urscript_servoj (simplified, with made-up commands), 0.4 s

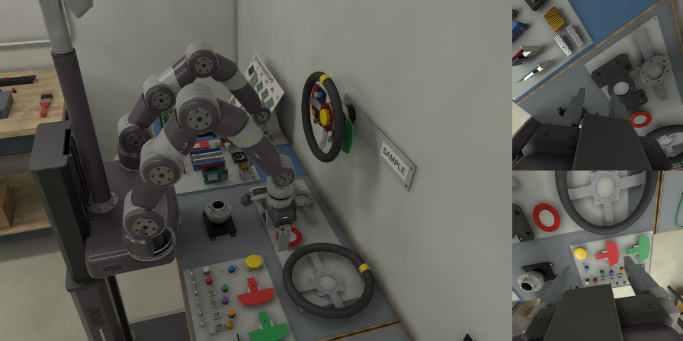R joints 6 21 2 120 0 38 -6, 402 -226 1078, 0 0 -100, 0 -100 0, 94. L joints -1 35 7 103 0 36 47, 469 180 1012, 0 0 -100, 72 -69 0, 46. Torso joints 787. Base. Camera 93 -1014 1951, 23 76 -61, 96 -28 2
right: servoj([0.1074, 0.3579, 0.0266, 2.0885, -0.0001, 0.6682, -0.1075])
right: rq_move(0)
left: servoj([-0.0209, 0.6095, 0.1202, 1.7913, 0.0026, 0.6214, 0.8234])
left: rq_move(131)
set_torso([0.787])
set_base([0.000, 0.000, 0.0000])

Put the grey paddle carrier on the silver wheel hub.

left: servoj([-0.0269, 0.9031, 0.1090, 1.4968, -0.0063, 0.6190, 1.5096])
